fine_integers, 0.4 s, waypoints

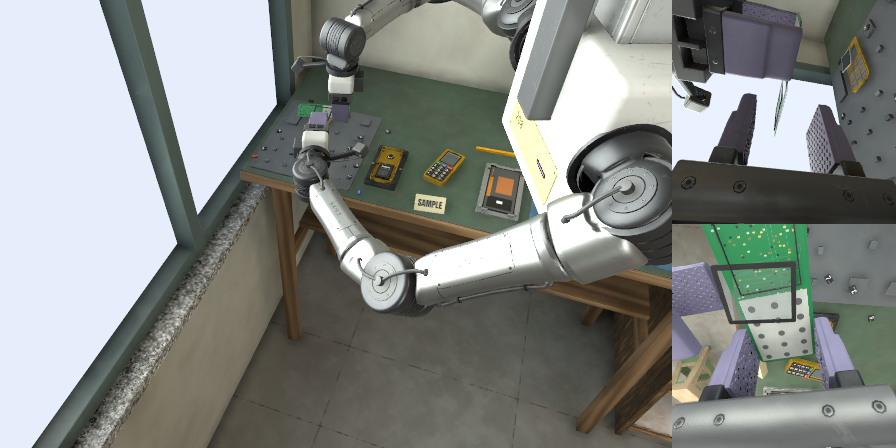R 374 -369 1046, 0 0 -100, -11 -99 0, 51. L 426 -314 1035, -11 -99 0, 0 0 -100, 47. Base. Camera 433 661 1787, -3 -67 -74, -100 4 1
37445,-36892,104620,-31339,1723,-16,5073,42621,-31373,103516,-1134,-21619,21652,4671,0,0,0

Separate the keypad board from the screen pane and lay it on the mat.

37445,-36895,104629,-31336,1723,-18,4137,42639,-31681,103525,-1116,-21611,21651,1621,-8,-18,-1
